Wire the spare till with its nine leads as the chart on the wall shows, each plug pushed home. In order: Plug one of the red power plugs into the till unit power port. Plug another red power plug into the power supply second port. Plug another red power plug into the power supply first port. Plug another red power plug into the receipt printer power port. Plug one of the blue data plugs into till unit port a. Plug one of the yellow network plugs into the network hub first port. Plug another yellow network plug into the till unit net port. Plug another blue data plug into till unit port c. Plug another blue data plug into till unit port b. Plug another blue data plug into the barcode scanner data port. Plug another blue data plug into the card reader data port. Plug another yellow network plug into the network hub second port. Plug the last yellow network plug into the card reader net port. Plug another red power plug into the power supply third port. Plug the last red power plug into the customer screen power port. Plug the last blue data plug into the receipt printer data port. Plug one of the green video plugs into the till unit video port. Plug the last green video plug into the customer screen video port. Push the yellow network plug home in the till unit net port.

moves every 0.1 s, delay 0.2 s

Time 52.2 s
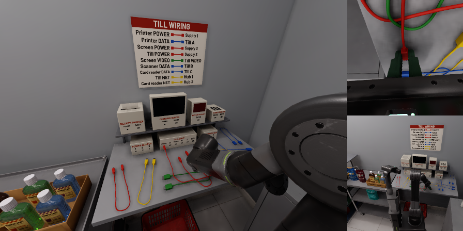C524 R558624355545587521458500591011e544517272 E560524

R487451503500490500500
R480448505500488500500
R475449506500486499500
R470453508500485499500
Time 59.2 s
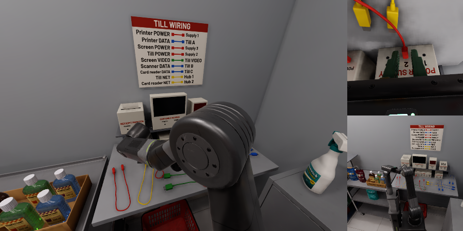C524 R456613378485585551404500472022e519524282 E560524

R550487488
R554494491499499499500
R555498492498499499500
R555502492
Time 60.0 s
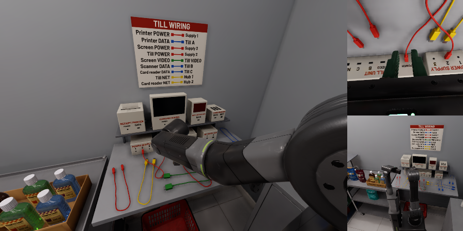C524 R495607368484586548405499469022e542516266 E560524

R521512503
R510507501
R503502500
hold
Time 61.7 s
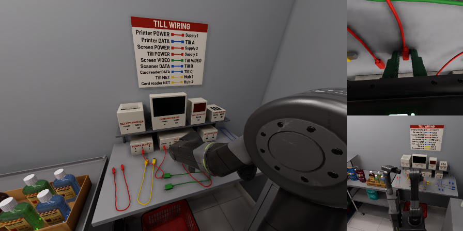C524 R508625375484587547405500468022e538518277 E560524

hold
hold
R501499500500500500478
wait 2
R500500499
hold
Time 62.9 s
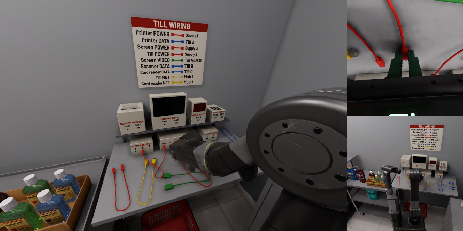C524 R509620375484587547406500467011e540518274 E560524

R512446491500491501500
R515440489500489501500
R516436487500486500500
R516435486500485499500
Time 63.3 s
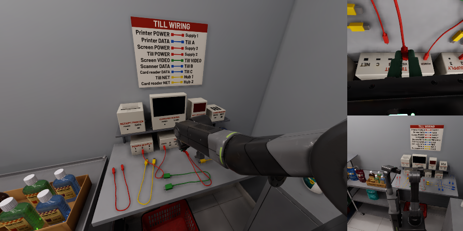C524 R512601372478586545410500457011e546516264 E560524

R516435487501484501500
R515435488503484503500
R514435488505483505500
R514434489509483509500
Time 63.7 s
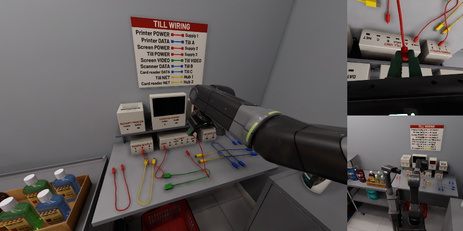C524 R520568366465585540424500435011e552516250 E560524

R513434491511483513500
R511433492512483516500
R509433493511484517500
R508433494510485517500
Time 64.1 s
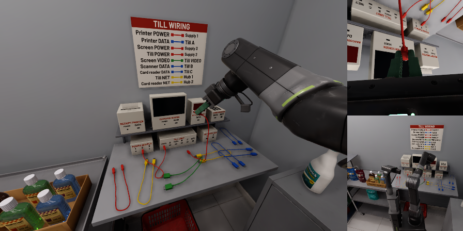C524 R524543362444572540441500419011e551516246 E560524

R506433496508486515500
R505433498505486512500
R500436500503488509500
R494443504501491505500
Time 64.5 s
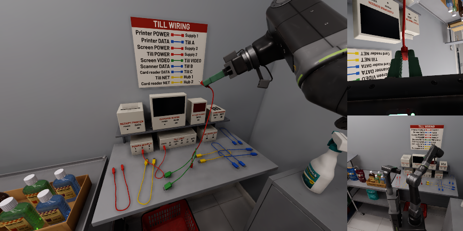C524 R527513359422552534461501408011e549516253 E560524

R481466511500494502500
R465500521
R459522524
R465528519
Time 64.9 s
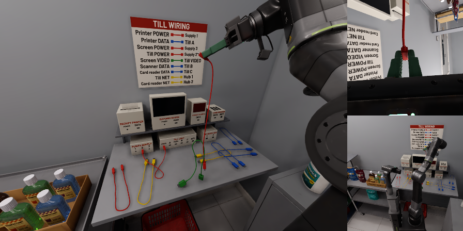C524 R519495364415547524473501404011e551517271 E560524

R477526513499501500500
R488523507499501499500
R496516503
R499507500
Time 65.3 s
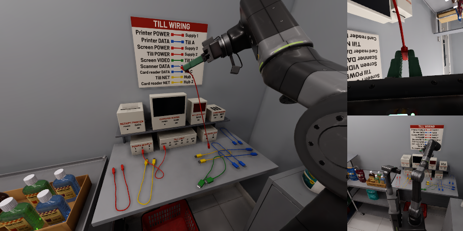C524 R508506370415547524473500404011e550516270 E560524

hold
hold
hold
hold
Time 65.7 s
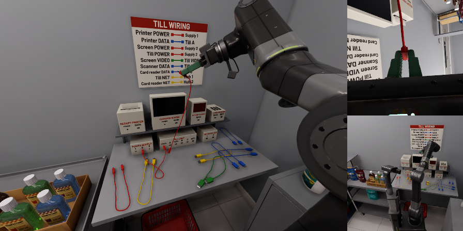C524 R508508370415548524472500404011e550516269 E560524

hold
R500499498
hold
hold
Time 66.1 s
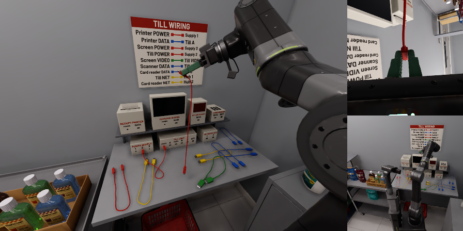C524 R508508370415548524472500404011e550516269 E560524

hold
hold
hold
hold
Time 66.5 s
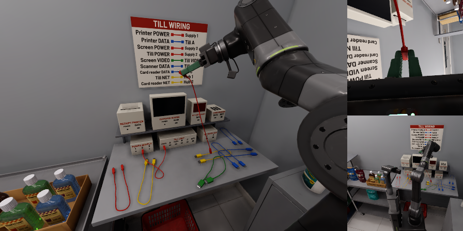C524 R507508370415548524472500404011e550516269 E560524

hold
hold
hold
hold
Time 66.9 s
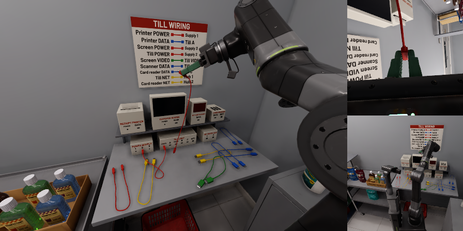C524 R507508370415548524472500404011e550516269 E560524

hold
hold
hold
hold
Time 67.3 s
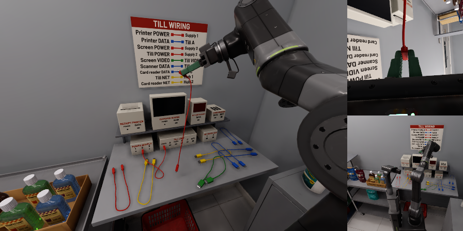C524 R507508370415548524472500404011e550516269 E560524

hold
hold
hold
hold
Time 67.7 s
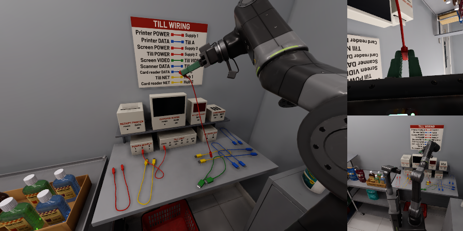C524 R507508370415548524472500404011e550516269 E560524

hold
hold
hold
hold
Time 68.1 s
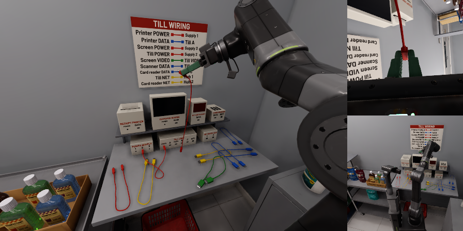C524 R507508370415548524472500404011e550516269 E560524

hold
hold
hold
hold
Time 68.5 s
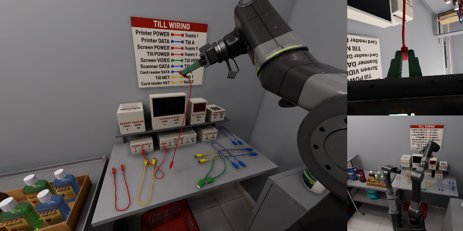C524 R507508370415548524472500404011e550516269 E560524

hold
hold
hold
hold
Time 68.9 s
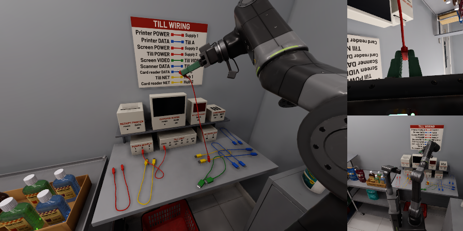C524 R507508370415548524472500404011e550516269 E560524

hold
hold
hold
hold
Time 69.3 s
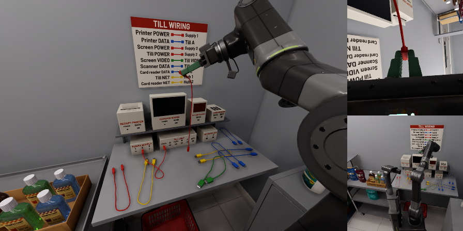C524 R507508370415548524472500404011e550516269 E560524

hold
hold
hold
hold
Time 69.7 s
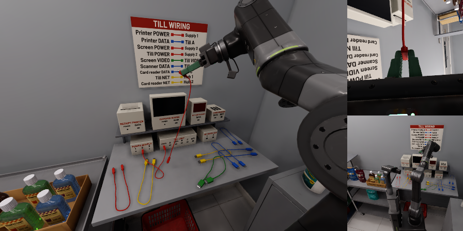C524 R507508370415548524472500404011e550516269 E560524

hold
hold
hold
hold
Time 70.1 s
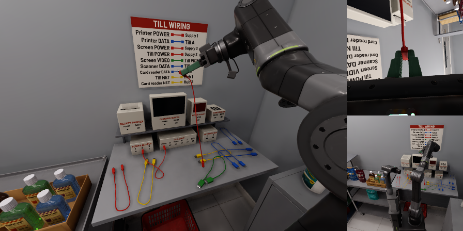C524 R507508370415548524472500404011e550516269 E560524

hold
hold
hold
hold
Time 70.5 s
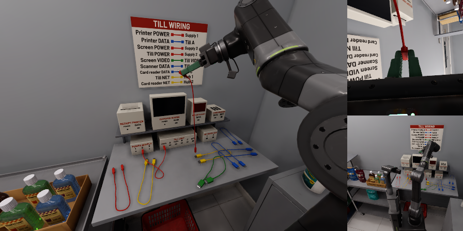C524 R507508370415548524472500404011e550516269 E560524

hold
hold
hold
hold
